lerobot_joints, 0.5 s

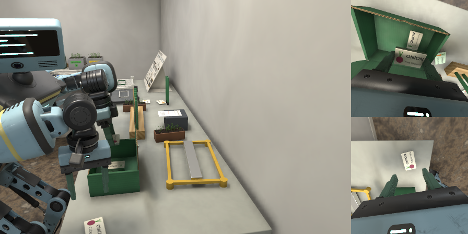R joints 141 54 -88 82 -84 105 -91, 577 -392 908, -1 -1 -100, -87 -49 1, 66. L joints 143 -7 -87 69 -85 97 -86, 530 -103 912, 17 4 -98, -29 96 -1, 74. Torso joints 246. Base. Camera 846 -897 1307, -10 93 -36, 99 11 0
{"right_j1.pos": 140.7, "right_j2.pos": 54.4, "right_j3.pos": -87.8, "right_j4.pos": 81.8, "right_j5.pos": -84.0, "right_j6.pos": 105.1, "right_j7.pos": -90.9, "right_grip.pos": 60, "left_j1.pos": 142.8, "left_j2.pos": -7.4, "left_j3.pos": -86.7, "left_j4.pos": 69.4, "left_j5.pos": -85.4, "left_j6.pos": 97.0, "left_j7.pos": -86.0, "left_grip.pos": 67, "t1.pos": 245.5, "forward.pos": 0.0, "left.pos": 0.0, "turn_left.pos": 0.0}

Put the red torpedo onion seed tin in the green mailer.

{"right_j1.pos": 131.4, "right_j2.pos": 57.1, "right_j3.pos": -89.2, "right_j4.pos": 86.1, "right_j5.pos": -88.1, "right_j6.pos": 95.5, "right_j7.pos": -90.7, "right_grip.pos": 67, "left_j1.pos": 135.7, "left_j2.pos": -6.1, "left_j3.pos": -91.7, "left_j4.pos": 74.6, "left_j5.pos": -90.6, "left_j6.pos": 90.7, "left_j7.pos": -82.8, "left_grip.pos": 58, "t1.pos": 245.4, "forward.pos": 0.0, "left.pos": 0.1, "turn_left.pos": 0.0}
